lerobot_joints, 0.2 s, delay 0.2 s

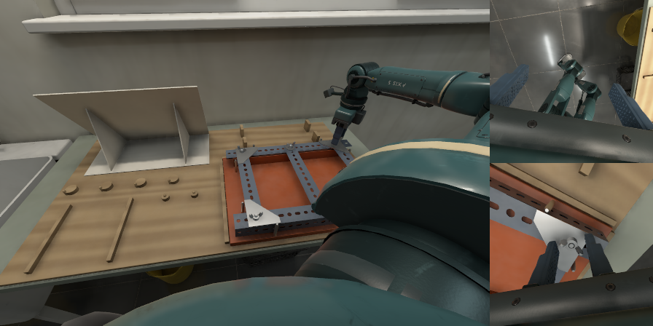R joints 48 99 -59 81 -83 81 -25, 311 -643 95, -1 -1 -100, 15 -99 1, 37. L joints 170 85 -134 125 -64 115 -98, 278 366 289, 1 0 -100, 62 -78 1, 110. Torso joints 418. Base. Head -39 43. Camera 94 -52 481, 57 -46 -68, -63 -78 0
{"right_j1.pos": 48.3, "right_j2.pos": 98.7, "right_j3.pos": -59.3, "right_j4.pos": 81.2, "right_j5.pos": -83.1, "right_j6.pos": 80.7, "right_j7.pos": -25.2, "right_grip.pos": 33, "left_j1.pos": 170.2, "left_j2.pos": 85.2, "left_j3.pos": -134.3, "left_j4.pos": 125.0, "left_j5.pos": -63.8, "left_j6.pos": 115.2, "left_j7.pos": -98.2, "left_grip.pos": 100, "t1.pos": 417.5, "forward.pos": 0.0, "left.pos": 0.0, "turn_left.pos": 0.0, "pan.pos": -38.9, "tilt.pos": 43.0}

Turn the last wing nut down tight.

{"right_j1.pos": 50.7, "right_j2.pos": 98.5, "right_j3.pos": -61.3, "right_j4.pos": 81.0, "right_j5.pos": -83.4, "right_j6.pos": 81.0, "right_j7.pos": -68.4, "right_grip.pos": 0, "left_j1.pos": 170.2, "left_j2.pos": 85.2, "left_j3.pos": -134.3, "left_j4.pos": 125.0, "left_j5.pos": -63.8, "left_j6.pos": 115.1, "left_j7.pos": -98.2, "left_grip.pos": 100, "t1.pos": 417.8, "forward.pos": -0.1, "left.pos": 0.0, "turn_left.pos": 0.0, "pan.pos": -39.0, "tilt.pos": 43.0}
